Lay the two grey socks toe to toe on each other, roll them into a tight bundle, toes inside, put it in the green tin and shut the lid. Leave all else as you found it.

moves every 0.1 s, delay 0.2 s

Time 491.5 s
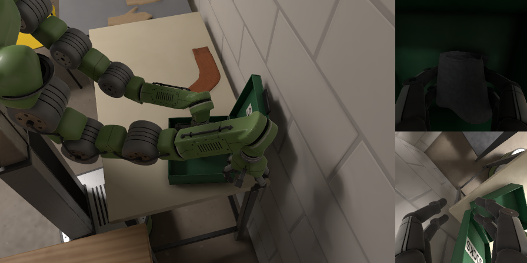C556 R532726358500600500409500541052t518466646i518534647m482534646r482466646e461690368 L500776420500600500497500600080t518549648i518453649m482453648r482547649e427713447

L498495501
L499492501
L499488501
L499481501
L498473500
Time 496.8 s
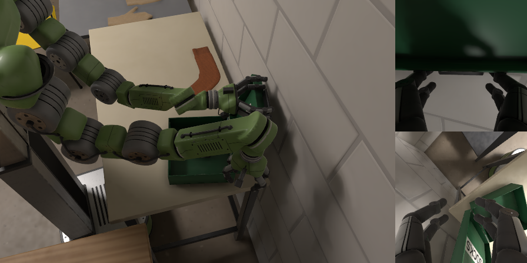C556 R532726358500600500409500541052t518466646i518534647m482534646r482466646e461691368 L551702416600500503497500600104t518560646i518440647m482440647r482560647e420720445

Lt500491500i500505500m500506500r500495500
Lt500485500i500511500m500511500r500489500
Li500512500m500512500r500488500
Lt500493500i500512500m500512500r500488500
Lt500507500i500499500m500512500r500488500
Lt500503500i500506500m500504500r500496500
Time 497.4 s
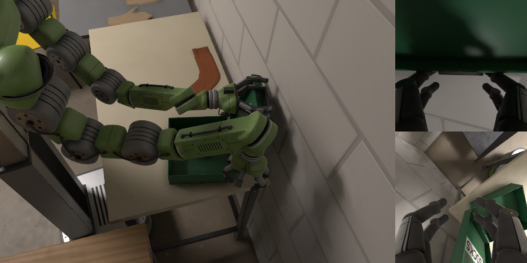C556 R532726358500600500409500541052t518466646i518534647m482534646r482466646e461690368 L551702416600500504496500600087t518550647i518448647m482449646r482551647e420720445

Lt500495501i500515500m500511500r500490500
Lt500485500i500526498m500518498r500483498
Lt500485500i500526498m500519497r500481497
Lt500479498i500533495m500521495r500478495
Lt500476498i500534495m500515496r500485496
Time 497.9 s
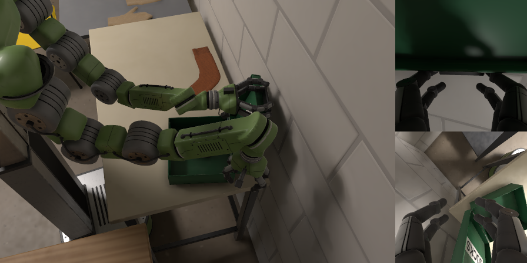C556 R532726357500600500409500541052t518466646i518534647m482534646r482466646e461690368 L551702415600500503497500600085t518552647i518451647m482464646r482537646e420720445

Lm500509498r500491498
Lt500478498m500503500
L497498501
L494497501500501501500t500479498i500533495m500498501r500502501
L488495501500500502500i500532496m500498501r500503501
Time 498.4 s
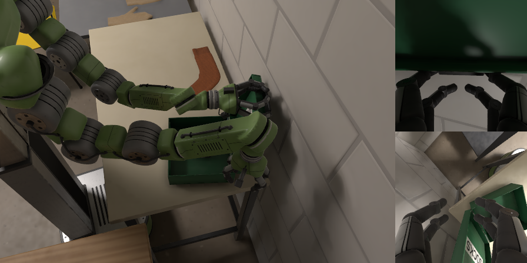C556 R532726358500600500409500541052t518466646i518534647m482534646r482466646e461690368 L551702416600500503497500600084t518550647i518451646m482485642r482515642e420720445

L481493500500500503500t500480499i500531496m500497501
L472491500500500504500t500481499r500503501
L463491499500500506500r500501501
L455492499500500508500i500532496m500500499
L449495499500500509500t500480498i500533495m500501499r500498499
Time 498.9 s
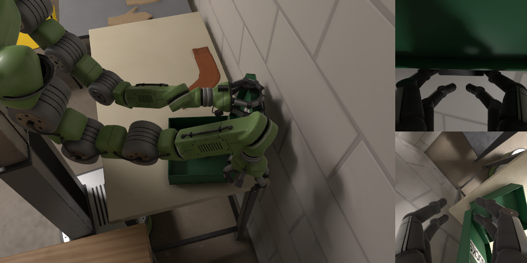C556 R532726358500600500409500541052t518466646i518534647m482534646r482466646e461690368 L545700416600504503497500600084t518550646i518450646m482483643r482518643e416723446

L446499499500500509500
L445504499500500510500
L446509499500499510500
L447513499499499510500
L449518499499499510500t501481499i500532496m500500501r500501501
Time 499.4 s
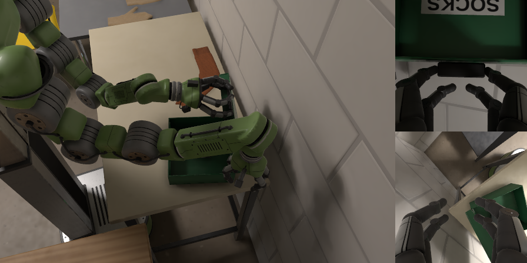C556 R532726358500600500409500541052t518466646i518534647m482534646r482466646e461690368 L520699415598519502498500600084t518550646i518450646m482483642r482517643e403729447

L451523499500500510500
L453527499500500510500
L456531500500499510500t500482499i500531496m500499500r500502500
L460535500500499509500
L463539500500499509500t500483500i500530497m500497501
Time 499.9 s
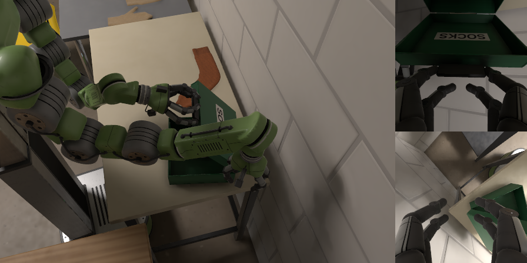C556 R532726358500600500409500541052t518466646i518534647m482534646r482466646e461690368 L494710414593536502498500600084t519550646i518450646m482483643r482518643e389735452

L466543500499500510500
L470545501499500510500t500481499i500532496m500501500r500499500
L476544501500500509500t500480498i500534495m500504498r500497499
L482539501500499508500t500479498i500535495m500505498r500496499
L488533501500499507500
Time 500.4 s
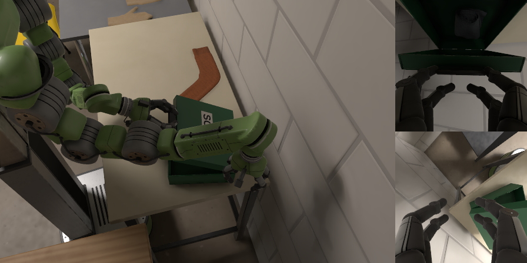C556 R532726358500600500409500541052t518466646i518534647m482534646r482466646e461690368 L476730413586551502498500600084t519550646i518450646m482481644r482519643e376739460

L491528501500500505500t500480499i500534495m500501500r500499500
L494522501500500504500t500481499i500533496m500498501r500501501
L495519501500500503500t500482499i500531496m500496501r500503501
L497515501500500503500t500483499i500530497m500496501r500504501
L498512501500500502500
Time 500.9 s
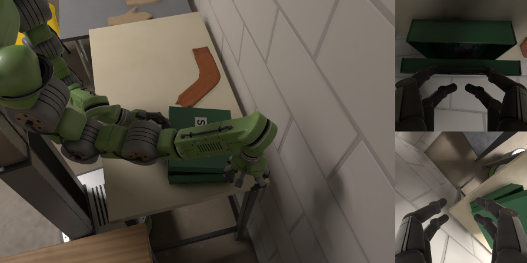C556 R532726358500600500409500541052t518466646i518534647m482534646r482466646e461691368 L469747413580560502497500600084t518549646i518450646m482485642r482516643e372740465

L498508501500499502500
L498507501t500481499i500533496m500501500r500498500
L499506501500500501500t500480499i500535495m500504499r500496499
L499504501
L499503501
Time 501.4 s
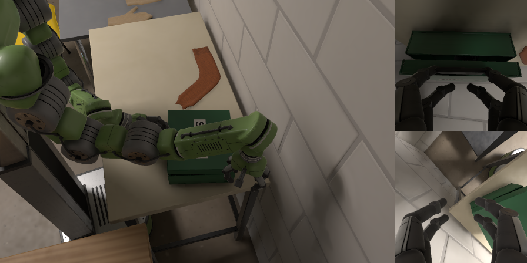C556 R532726358500600500409500541052t518466646i518534647m482534646r482466646e461691368 L468753413578563503497500600084t518549646i518450646m482481643r482520643e371740466

L499503501500500501500t500481499i500533496m500499500r500501500
L499503501t500482499i500532496m500498501r500502501
L499502501i500531496m500497501r500503501
L499502501t500483499i500530497m500497501r500503501
L499502501
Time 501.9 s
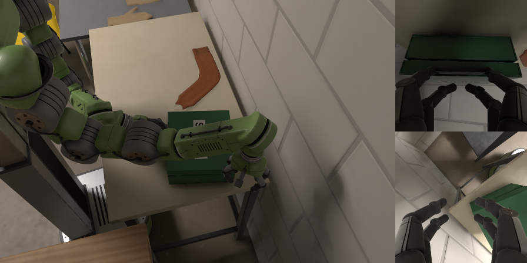C556 R532726358500600500409500541052t518466646i518534647m482534646r482466646e461691368 L468755413577564502497500600084t518549646i518450646m482484643r482517643e371740466

hold
Lt500482499i500531496m500501499r500499499
Lt500481499i500533496m500502499r500498499
hold
Lt500480498i500534495m500502499r500497499
L499500501t500490500i500518499m500501500r500499500
L498500501t501500500i500500501m500499500r500501500
Lt500501500i500499500m500498501r500503501
L497500501t500502500i500499500m500497500r500504500
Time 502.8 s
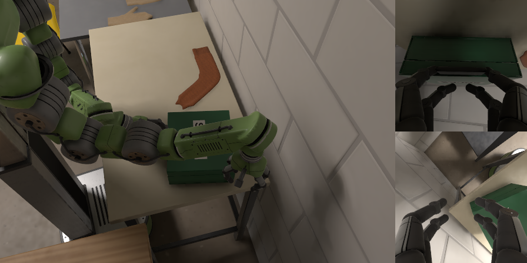C556 R532726358500600500409500541052t518466646i518534647m482534646r482466646e461691368 L468756413577564502497500600084t518550646i518449646m482483642r482517642e371740466

Lt500502500i500499500m500496501r500504501
L497499500t500503500i500498500m500496500r500504500
L497499500t500507500i500492500m500484502r500515502
L496499500t500512500i500487500m500472503r500528503
L494499500t500512500i500485500m500464503r500535503
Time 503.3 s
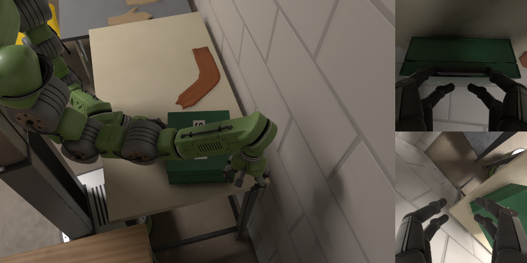C556 R532726358500600500409500541052t518466646i518534647m482534646r482466646e461691368 L467756413577564502497500600091t519553646i518446646m482480643r482521643e370741467

L492499500t500509500i500492500m500472502r500528502
L489498500t500503500i500498500r500516500
L485495500t500498500i500503500
L484491501500500501500t500495500i500504500m500497499
L484488503500500503500t500495500i500505500r500501500
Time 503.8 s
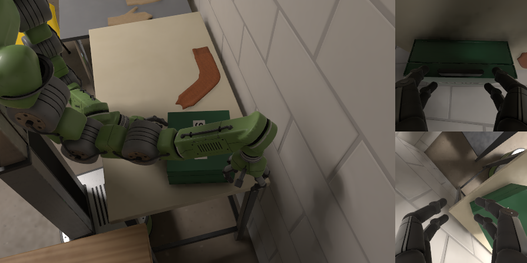C556 R532726358500600500409500541052t518466646i518534647m482534646r482466646e461691368 L464756413577564502497500600119t519567646i518431647m482442647r482558647e369741468

L488482507500500505500i500505500m500499500r500501500
L492476511499500508500i500504500
L496470517500499511500
L499466520500499514500e522493480
L500463522500500516500e529490476
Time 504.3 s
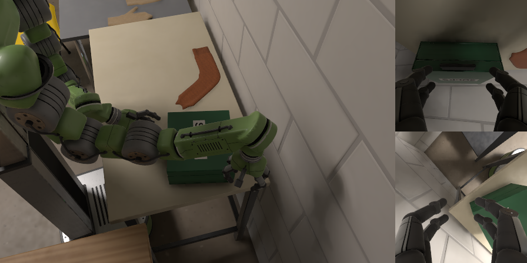C556 R532726358500600500409500541052t518466646i518534647m482534646r482466646e461691368 L458749416572569502497500600107t519561646i518438647m482439647r482560647e369740468

L500462522499500516500
L500464520499500515500
L501468518500499513500
L500474515500499510500
L499482511500500507500
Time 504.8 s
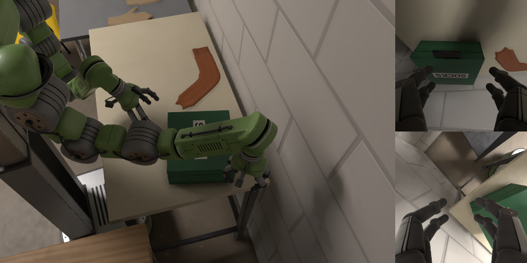C556 R532726358500600500409500541052t518466646i518534647m482534646r482466646e461691368 L457732426553585501498500600106t519561646i518439647m482439647r482561647e381733459

L498489506500500504500
hold
hold
hold
hold
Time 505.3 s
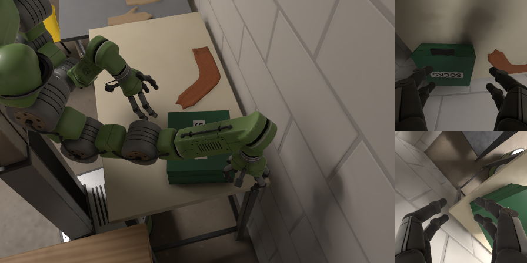C556 R532726358500600500409500541052t518466646i518534647m482534646r482466646e461690368 L457724430542591501497500600106t519561646i518439647m482439647r482561647e383720459

L499499501
hold
hold
hold
hold
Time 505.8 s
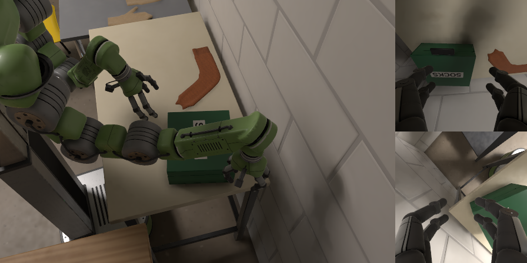C556 R532726358500600500409500541052t518466646i518534647m482534646r482466646e461690368 L458724430542591501497500600106t519561646i518439647m482439647r482561647e383720459

hold
hold
hold
hold
hold
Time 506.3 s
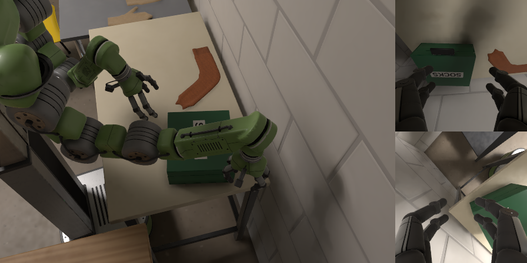C556 R532726358500600500409500541052t518466646i518534647m482534646r482466646e461690368 L458724430543591501497500600106t519561646i518439647m482439647r482561647e383720459

done
